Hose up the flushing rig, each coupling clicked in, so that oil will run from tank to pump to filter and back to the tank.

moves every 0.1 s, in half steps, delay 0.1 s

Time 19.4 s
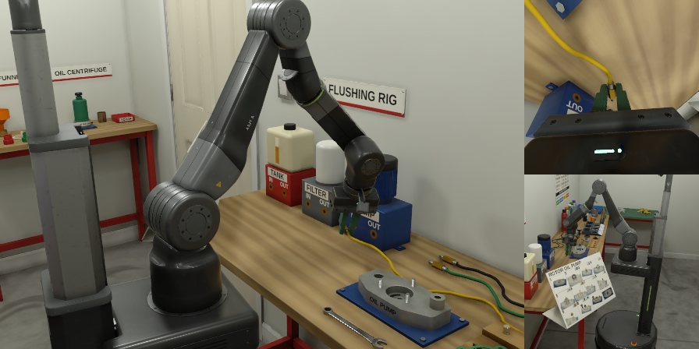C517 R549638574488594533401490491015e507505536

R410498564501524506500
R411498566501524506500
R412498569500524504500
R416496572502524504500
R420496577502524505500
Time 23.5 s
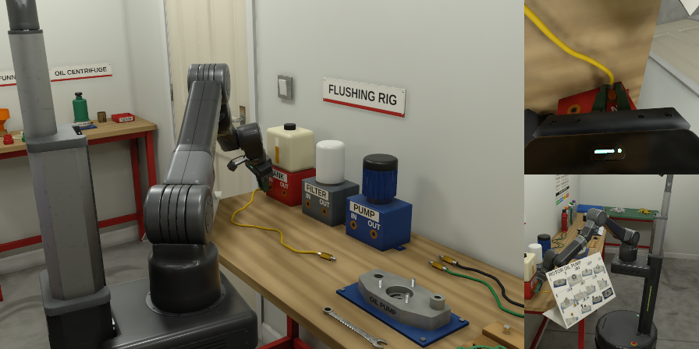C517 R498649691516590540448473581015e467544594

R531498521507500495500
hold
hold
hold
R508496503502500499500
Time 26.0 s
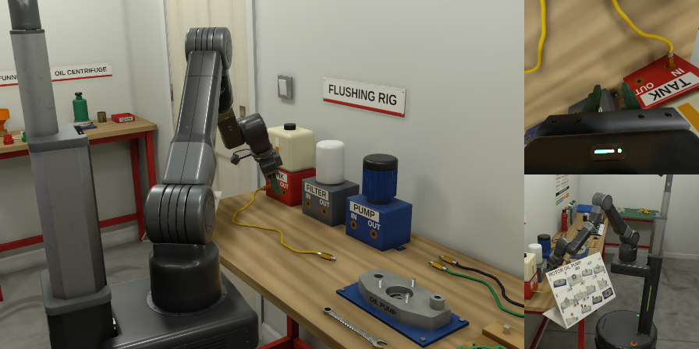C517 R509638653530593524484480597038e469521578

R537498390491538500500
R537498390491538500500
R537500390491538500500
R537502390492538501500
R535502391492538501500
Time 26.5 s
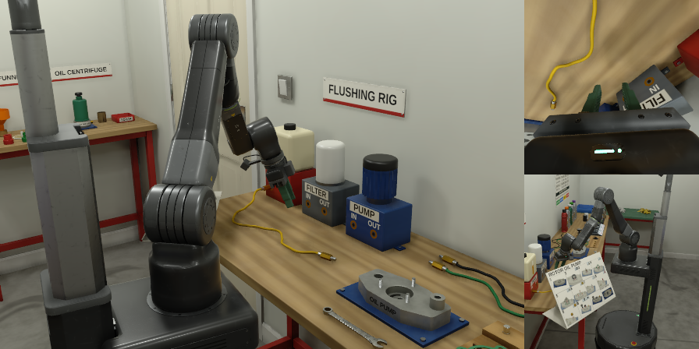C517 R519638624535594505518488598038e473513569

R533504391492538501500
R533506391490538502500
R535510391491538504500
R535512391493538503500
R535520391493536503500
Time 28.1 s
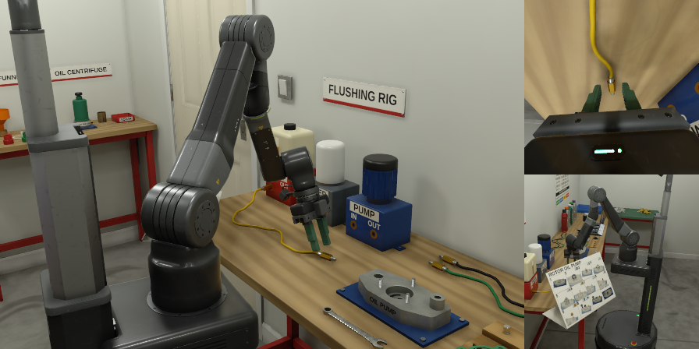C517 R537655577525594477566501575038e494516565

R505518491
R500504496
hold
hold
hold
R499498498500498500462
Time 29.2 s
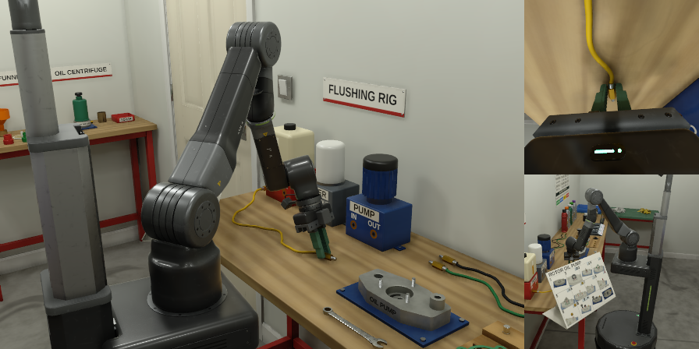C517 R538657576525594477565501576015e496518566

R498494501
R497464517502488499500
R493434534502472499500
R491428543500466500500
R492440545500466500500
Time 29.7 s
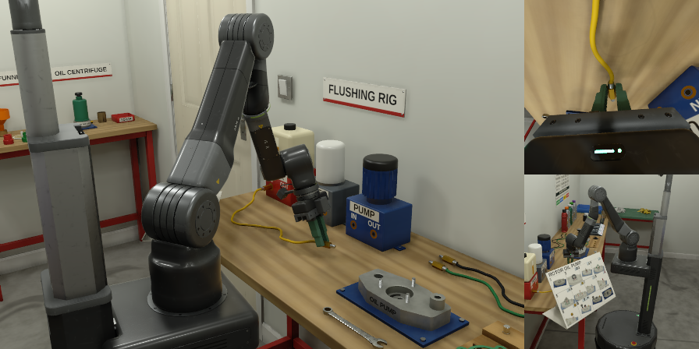C517 R537648581528594482555500583015e492513563

R492456547500466500500
R492466545500464500500
R492476545500464500500
R492484547500464500500
R492490547502466499500
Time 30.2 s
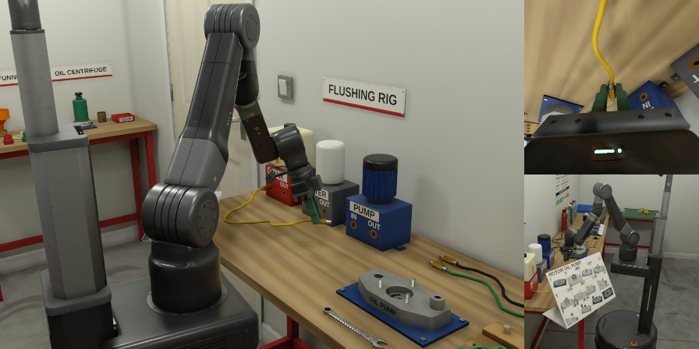C517 R535639594533594491526500597015e484508559

R492496545503466501500
R490500546501464502500
R490502546500464500500
R489506544500466500500
R489510544502466499500
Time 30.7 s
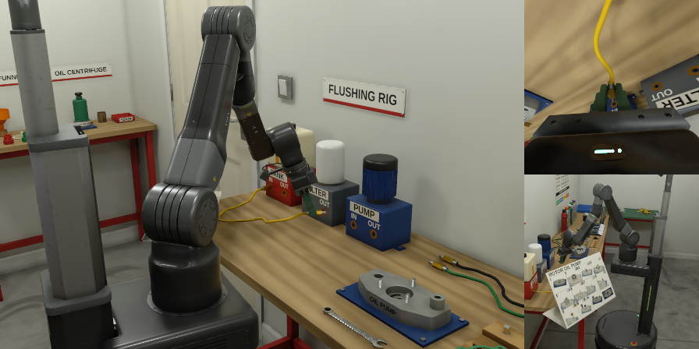C517 R532639608534594503490500600015e482510562

R490514546502464499500
R492518545501464502500
R495520544501466502500
R497522543500466500500
R502526539502464499500
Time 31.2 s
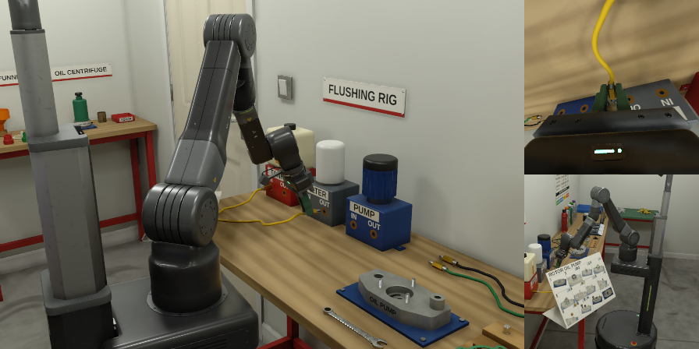C517 R531644620531594513462500593015e482514567

R506528534502468499500
R506518519500480500500
R501504506
hold
hold
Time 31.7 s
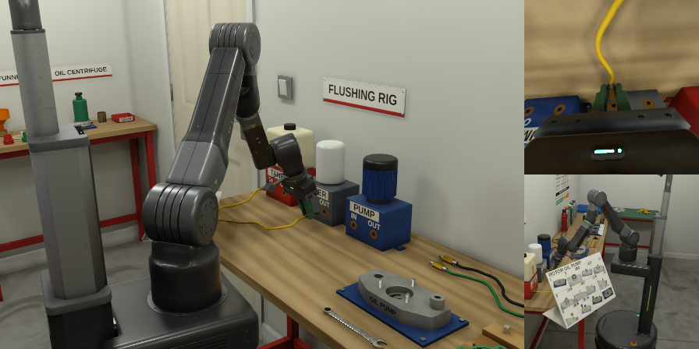C517 R531648626528594518445500584015e485518572

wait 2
R513500505502498499500
R525502513
R526500515500498500500
R518498512
R517498508502500499500
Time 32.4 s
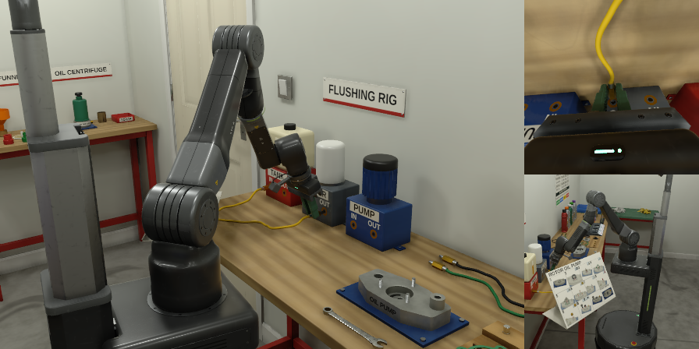C517 R535649628528594519444500583015e487520573

R519498509
R523498512503500497500
R524498514502500495500
R528498518504500494500
R531498521
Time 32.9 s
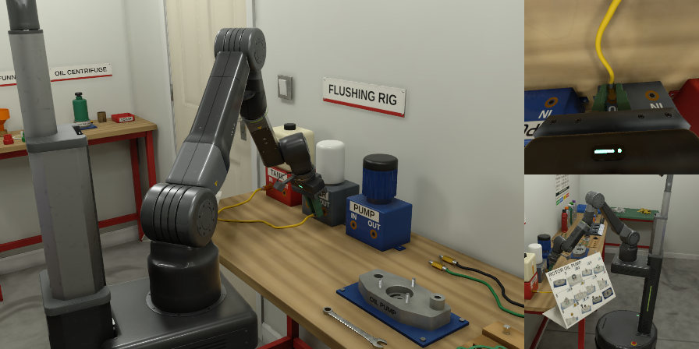C517 R538649630529594519444500583015e488522574

R530498518
R528498518
hold
hold
R509500505505500496500
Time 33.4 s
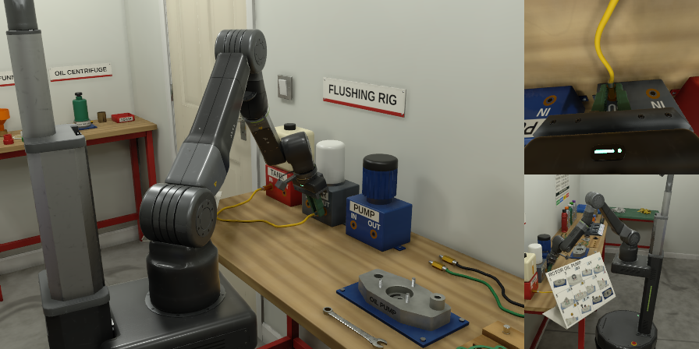C517 R539649631528594518444500583015e489523574

R496500495502500499500
R493500494500500500500
hold
hold
R497500493500500500523
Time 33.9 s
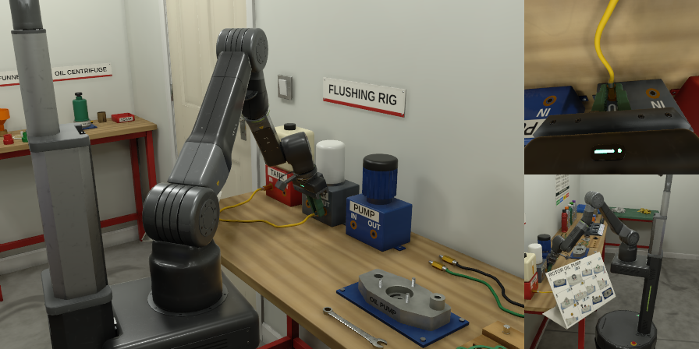C517 R539649631528594519444500583015e489522574

hold
hold
R495498493499500503500
hold
hold
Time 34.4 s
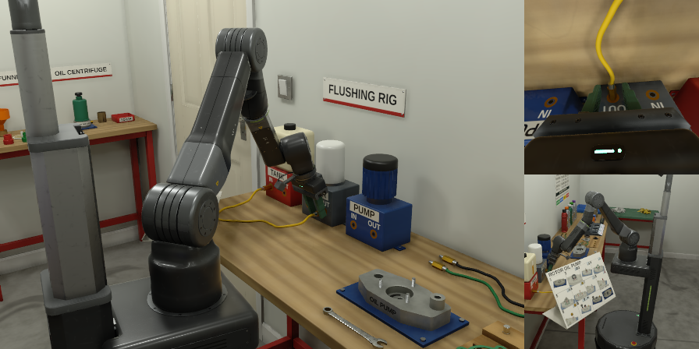C517 R539649630528594519444500583038e488522573

R499494494500498500500
R500466471500490500500
R503440446500482500500
R514444428500472500500
R528468424500466500500
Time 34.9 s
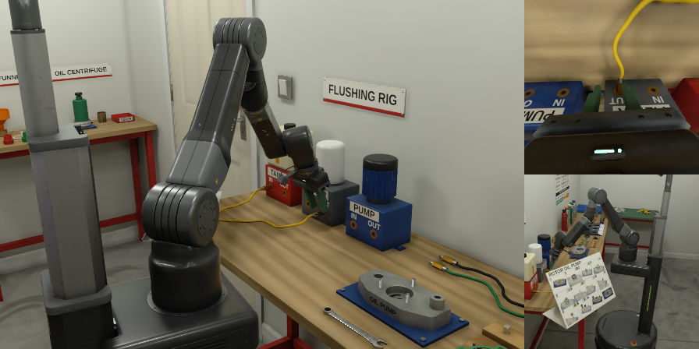C517 R539641623526594522437500577038e488516567

R537488425500464500500
R539494424500464500500
R538498422500464500500
R539498424500462500500
R539498424500462500500
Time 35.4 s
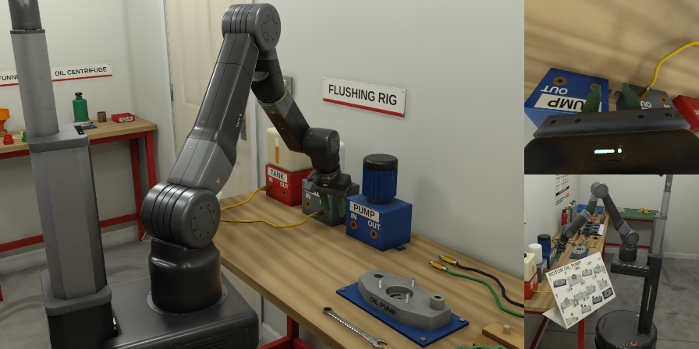C517 R549638603517594529415499553038e495508553

R541498425499464498500
R541498425499464498500
R544498426500462500500
R550498430500462500500
R557500436500462500500
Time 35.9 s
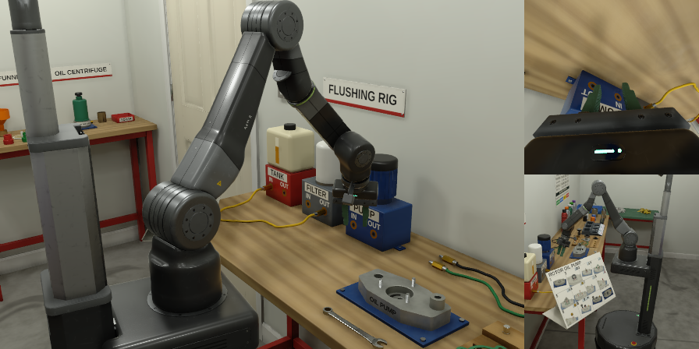C517 R561638584507594534402499522038e506507542

R564502441500462500500
R572502444500464500500
R578502448499464498500
R582502453499464498500
R585504454500464500500
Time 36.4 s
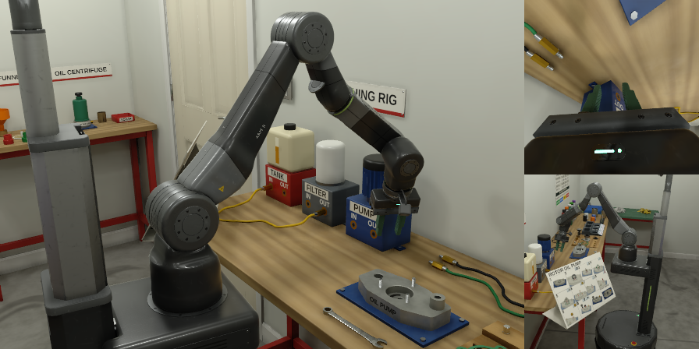C517 R580639569496594534401500488038e521513534

R587508455500464500500
R587510455499464498500
R586512458499464498500
R583520459500464500500
R578524463500466500500
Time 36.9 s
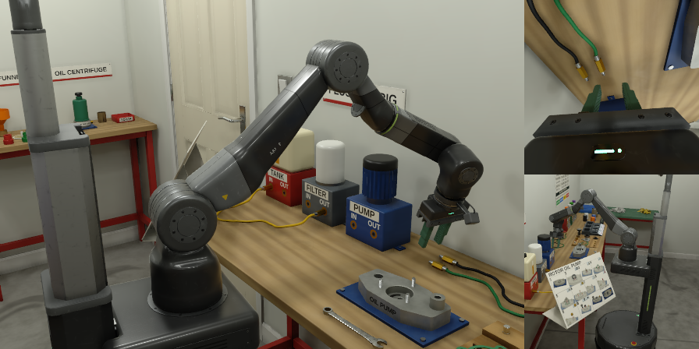C517 R604641558484594530410500455038e538527529

R549518476502480499500
hold
R497496499499500498500
R496496502
hold
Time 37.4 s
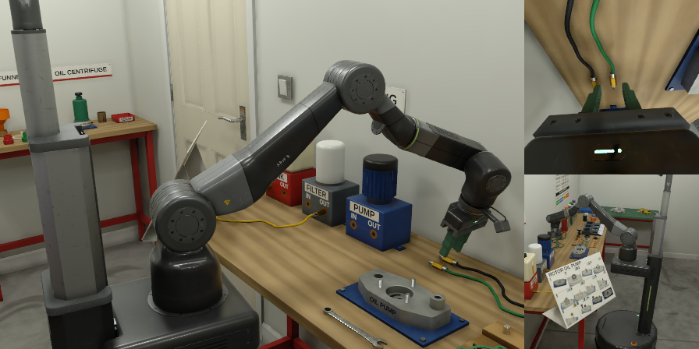C517 R612645553481594528417500444038e546537527

hold
hold
R496498502
R497498503
hold
hold
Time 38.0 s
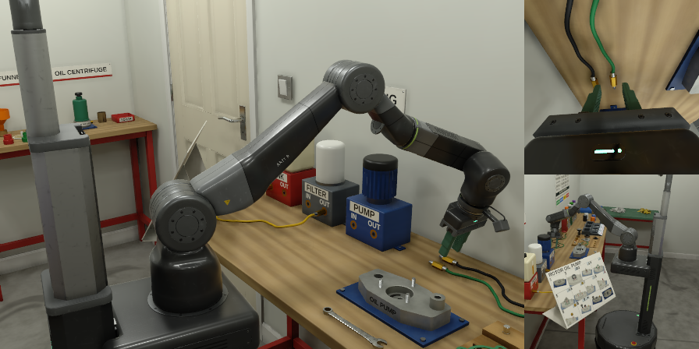C517 R612645554481594528417500445038e546537528

R497498499
hold
R493516503
R483550512500498500500
R479566516
R484554514
R492528508
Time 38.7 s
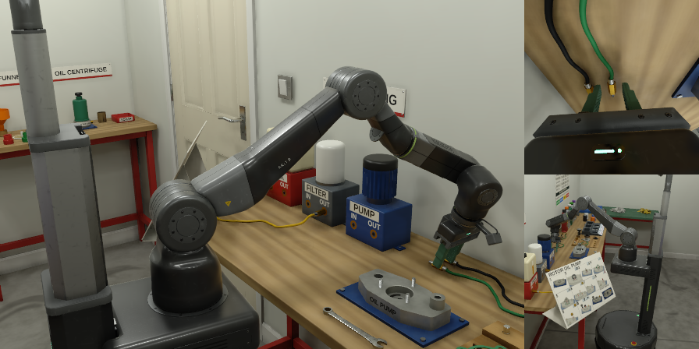C517 R609656557480594528417499444038e548542531

R495510502
hold
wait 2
R497498499500500500462
hold
hold
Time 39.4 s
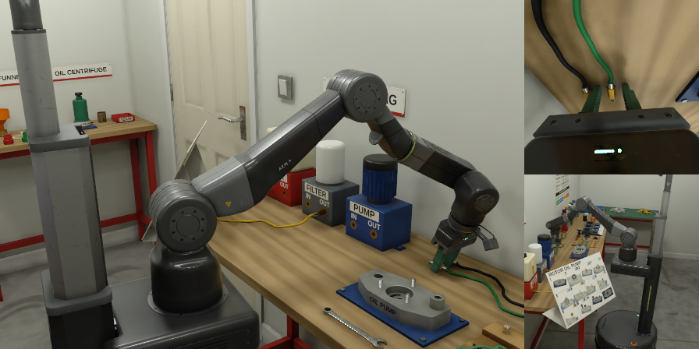C517 R608657557480594528417500444038e548543531

hold
hold
hold
R479486492500504500500
R445464479500510500500
R416450474500518500500
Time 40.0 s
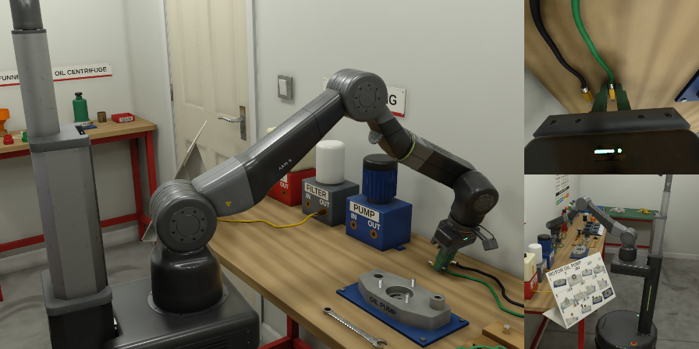C517 R607657556480594528417499445015e547541531

R403450477500524500500
R400460496500526500500
R398468517499526503500
R400474535499526503500
R404476549499526503500
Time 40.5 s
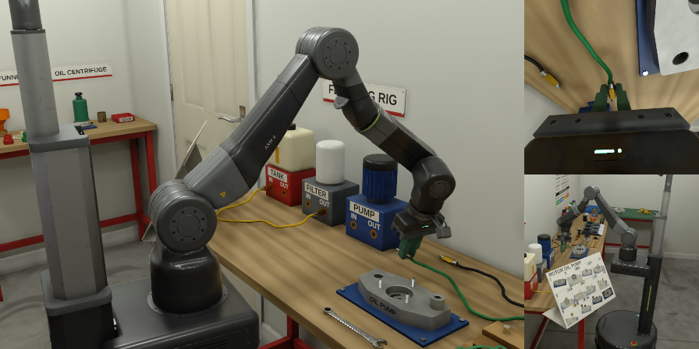C517 R583646554487594532407500463015e531519527

R406478555499526503500
R408480558499526503500
R409482562500526504500
R410482564500526504500
R412486563501526502500
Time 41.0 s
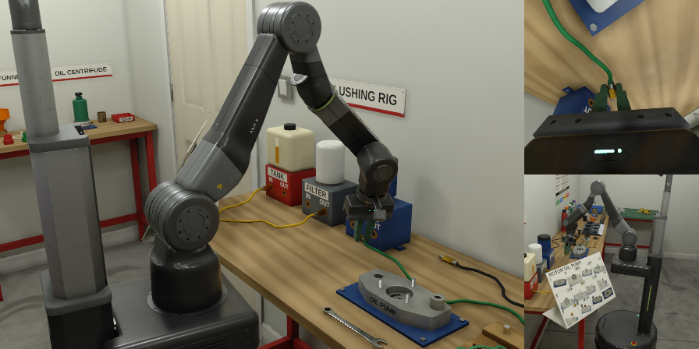C517 R558640568493594533401497487015e512507534

R411490561501526502500
R410494564502526504500
R411494566502526504500
R413496565499528503500
R416498568499528503500
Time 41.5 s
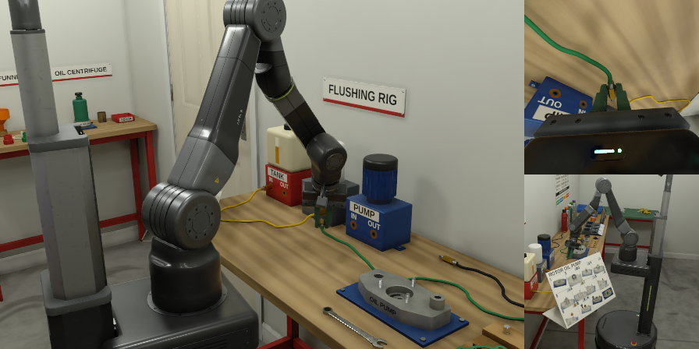C517 R535638586499594535401495511015e495502541

R419498573502528504500
R425500577502528504500
R432500584502528504500
R441502589503528503500
R452504595503530503500
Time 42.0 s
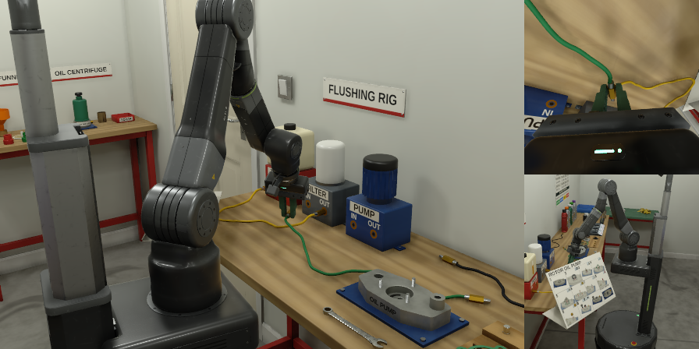C517 R514638606506594534407493536015e480502552

R463508599503530501500
R474508603501528502500
R481510607503526503500
R488510606503526503500
R490510605503526503500
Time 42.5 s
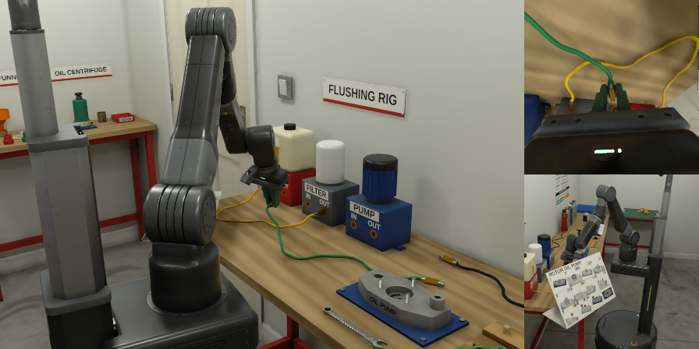C517 R504641636513594533420490559015e471513570

R492512606503528501500
R494516605503530501500
R497520597503530501500
R499524588503530501500
R502520560503524501500
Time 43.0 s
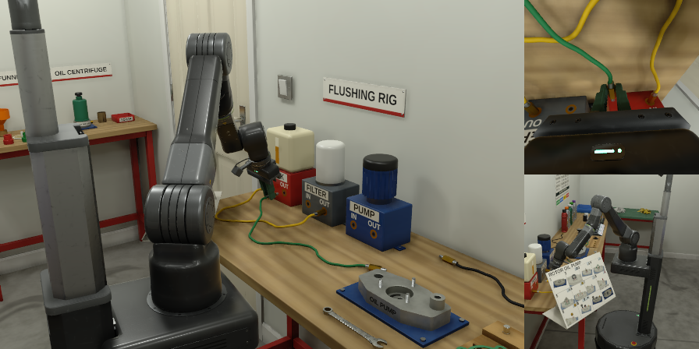C517 R502645662519594530436489576015e468526582

R501510526
hold
hold
hold
hold
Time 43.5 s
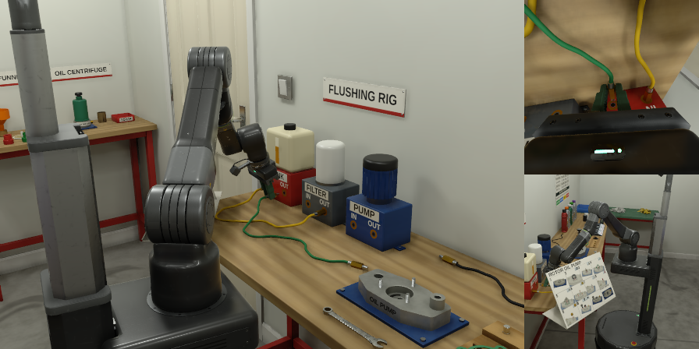C517 R503648670522593529445488582015e468533587

hold
R501496497
hold
R501498497
R501498497500502500500
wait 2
R511500504
R520502511501502497500
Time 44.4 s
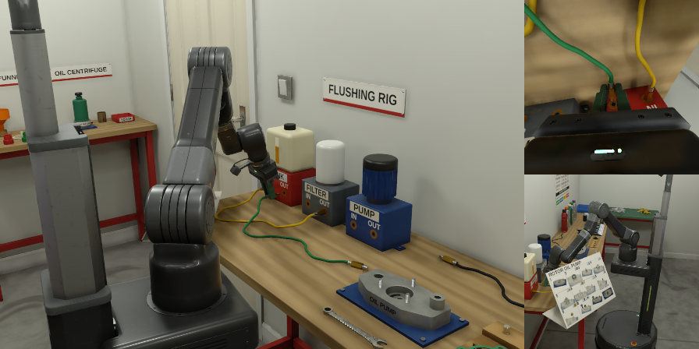C517 R504648670522593528445488583015e468533588

R523502512
R518498512
R517496510
R517496510502500499500
R520498511503500497500
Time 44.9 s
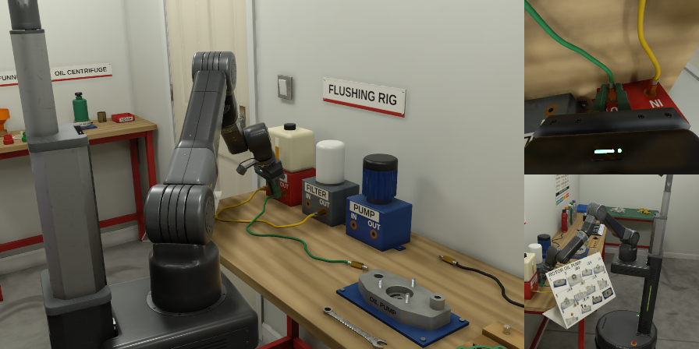C517 R508649673523593528446488583015e470536589

R526498515
R528498518505502496500
R534498522507502495500
R533498520
hold
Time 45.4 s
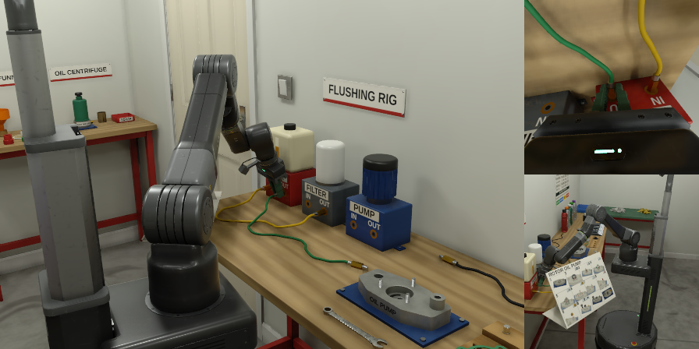C517 R510649675523593528446488583016e472538590

hold
R509498505504500498500
R496498495501500502500
R492498492
hold
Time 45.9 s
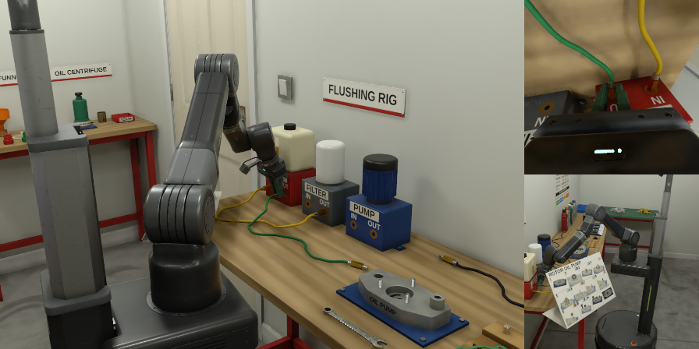C517 R510649675522593528446488583015e472537590

hold
R499498492500500500523
hold
R497498493
hold
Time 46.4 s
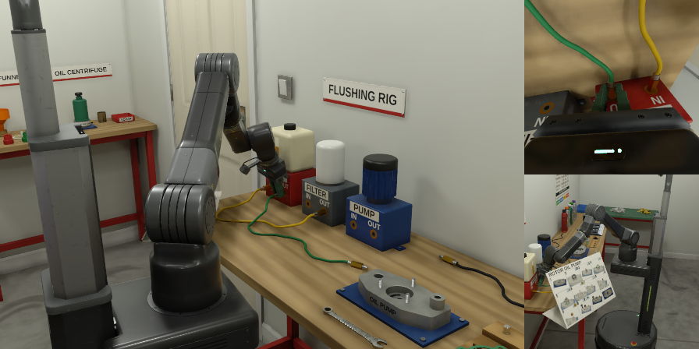C517 R510649675522593529445487583015e472537590

hold
hold
R499494494500502500500
R503466466498508501500
R506440434497516499500
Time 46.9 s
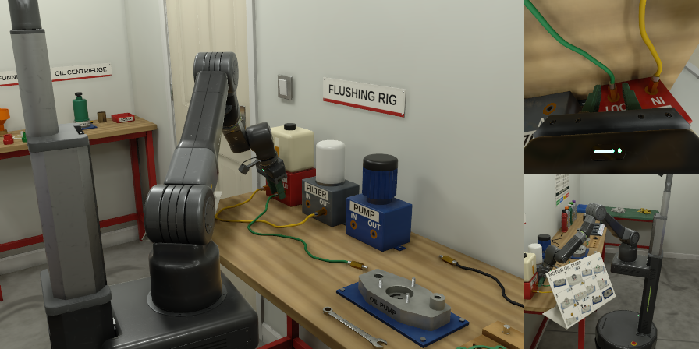C517 R509648673522593528446488584038e471536589

R519442409499524498500
R533466396497530499500
R542486392496534500500
R545494393495536498500
R545498393495536498500
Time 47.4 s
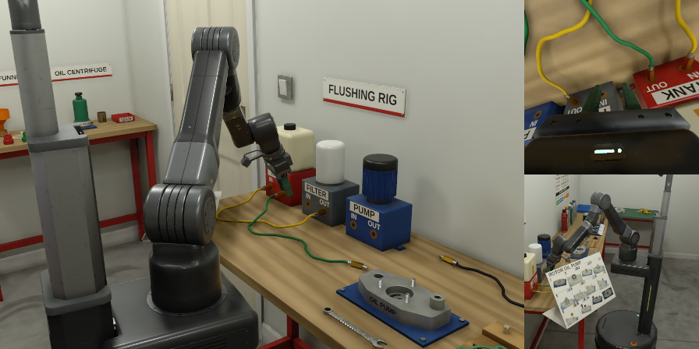C517 R517638648529594519469490595038e473521577

R545498393497536499500
R546498392497536499500
R546498392496534500500
R544500391496534500500
R542500392496536500500
